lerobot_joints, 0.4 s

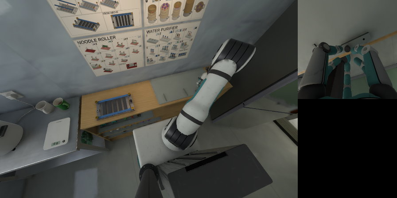R joints 54 43 89 0 48 117, 414 -479 901, 0 0 -100, -99 -16 0, 43, tips 0 -33 146, 26 -8 147, 16 22 146, -16 22 147, -26 -8 147. Torso joints 701. Base. Camera 6 164 1631, 49 -15 -86, -30 -96 0
{"j1.pos": 53.5, "j2.pos": 43.3, "j3.pos": 89.1, "j4.pos": -0.2, "j5.pos": 47.7, "j6.pos": 117.5, "grip.pos": 27, "thumb_x.pos": 0.0, "thumb_y.pos": -32.9, "thumb_z.pos": 146.4, "index_x.pos": 26.0, "index_y.pos": -8.3, "index_z.pos": 146.5, "middle_x.pos": 16.1, "middle_y.pos": 22.0, "middle_z.pos": 146.2, "ring_x.pos": -16.4, "ring_y.pos": 22.4, "ring_z.pos": 146.7, "little_x.pos": -26.3, "little_y.pos": -8.3, "little_z.pos": 146.5, "t1.pos": 700.7, "forward.pos": 0.0, "left.pos": 0.0, "turn_left.pos": 0.0}

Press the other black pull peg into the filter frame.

{"j1.pos": 53.6, "j2.pos": 43.8, "j3.pos": 89.4, "j4.pos": 0.2, "j5.pos": 46.6, "j6.pos": 117.6, "grip.pos": 23, "thumb_x.pos": 0.0, "thumb_y.pos": -25.8, "thumb_z.pos": 146.3, "index_x.pos": 24.1, "index_y.pos": -8.0, "index_z.pos": 146.8, "middle_x.pos": 15.7, "middle_y.pos": 21.5, "middle_z.pos": 147.1, "ring_x.pos": -14.8, "ring_y.pos": 20.4, "ring_z.pos": 147.0, "little_x.pos": -24.3, "little_y.pos": -8.3, "little_z.pos": 146.9, "t1.pos": 700.7, "forward.pos": 0.0, "left.pos": -0.1, "turn_left.pos": 0.0}
